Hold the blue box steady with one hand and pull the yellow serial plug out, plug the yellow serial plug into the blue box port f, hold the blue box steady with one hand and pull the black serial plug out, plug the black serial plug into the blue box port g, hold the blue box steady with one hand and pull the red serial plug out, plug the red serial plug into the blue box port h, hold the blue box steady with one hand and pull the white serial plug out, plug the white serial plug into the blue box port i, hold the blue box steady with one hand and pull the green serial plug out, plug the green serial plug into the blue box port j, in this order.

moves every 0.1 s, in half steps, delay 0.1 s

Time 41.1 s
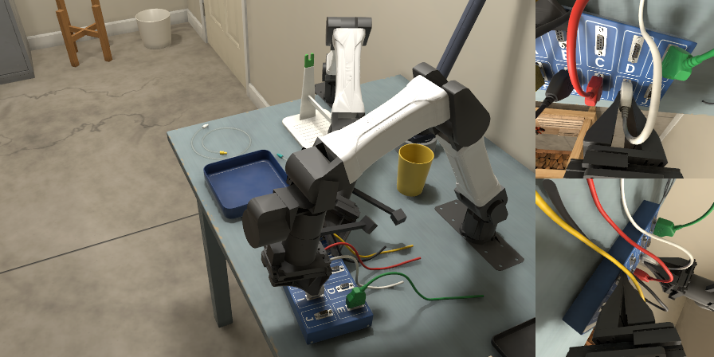C539 R533681414463543418523419447000 L518678390490599491526494404014

hold
hold
L494492497
L484474498
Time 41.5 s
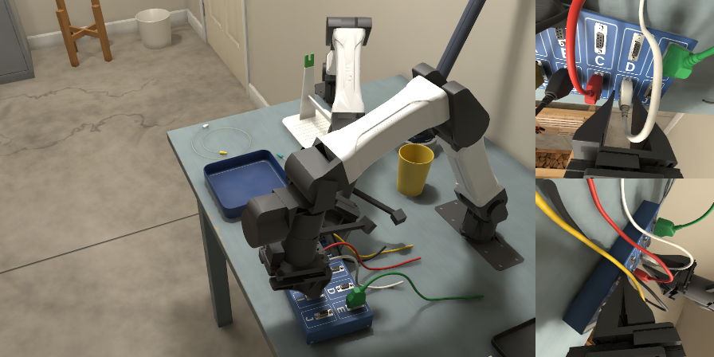C539 R533681414463543418523419447000 L517678390489599491526494404030

L478460483499500504500
L483452458499502510500
L509462447498502514500
L543480449498504514500
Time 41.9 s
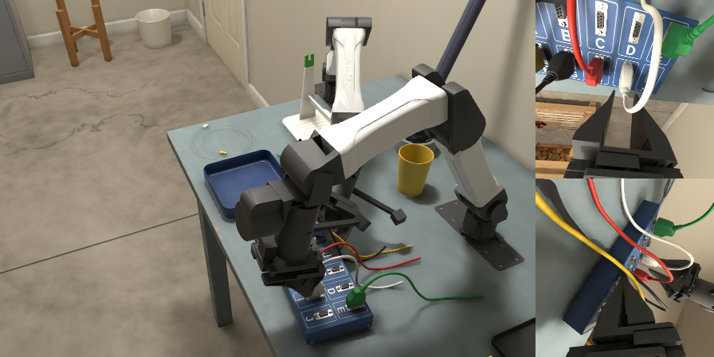C539 R533681414463543418523419447000 L513672386484598489527493404030

L567492468498506512500
L575500494
L568502505
L553502511
